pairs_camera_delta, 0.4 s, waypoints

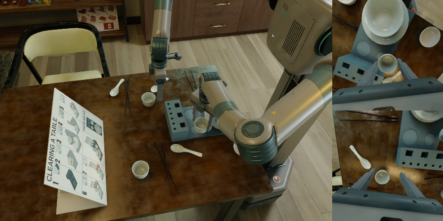R -37 -96 1276, -4 63 77, 13 77 -62, 91. L 162 57 1182, -1 64 77, 72 54 -44, 70. Base. Camera 1039, 2 -64 -77

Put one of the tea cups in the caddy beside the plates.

R: position x=-53 y=+5 z=+28 rotation rx=-0.2 ry=-0.4 rz=-2.3 grip=-3 | L: position x=-19 y=-13 z=+22 rotation rx=+0.2 ry=+3.4 rz=+5.0 grip=-11 | base forward=+0 left=+0 turn_left=+0.0
